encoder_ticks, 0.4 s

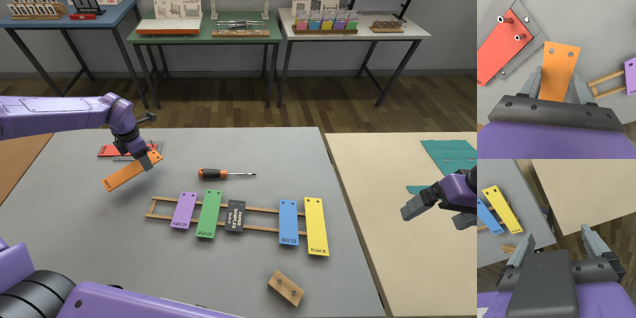R joints 149 89 44 126 -38 -125 81, 380 -360 1020, 0 0 -100, 0 -100 0, 94. L joints 138 55 16 99 96 69 -36, 487 410 889, -1 0 -100, -58 -81 1, 54. Torso joints 739. Base. Camera 124 15 1448, 61 12 -79, 19 -98 0
3748,3066,2546,3484,1616,628,2970,94,3623,2674,2228,3169,3142,2829,1641,54,739,0,0,2048

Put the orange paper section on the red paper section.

3748,3066,2546,3484,1616,627,2970,94,3374,2604,2363,2769,3255,2911,900,44,739,0,0,2048
